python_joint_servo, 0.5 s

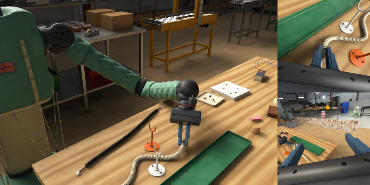R joints 35 52 -12 123 -110 43 -3, 772 -283 312, 76 64 -7, 64 -76 12, 110. L joints 33 44 -18 102 -102 72 -28, 844 327 32, 45 -62 -64, -81 -59 0, 12. Torso joints 533. Camera 1237 -243 584, -66 59 -46, 67 74 0
right.servo_j([0.612, 0.906, -0.215, 2.146, -1.924, 0.751, -0.046])
right.gripper.move(0.110)
left.servo_j([0.568, 0.769, -0.311, 1.780, -1.787, 1.259, -0.496])
left.gripper.move(0.012)
torso.move(0.533)

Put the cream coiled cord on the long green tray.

right.servo_j([0.609, 0.907, -0.214, 2.148, -1.925, 0.749, -0.046])
left.servo_j([0.712, 0.738, -0.340, 1.860, -1.835, 1.351, -0.287])
left.gripper.move(0.000)
torso.move(0.534)
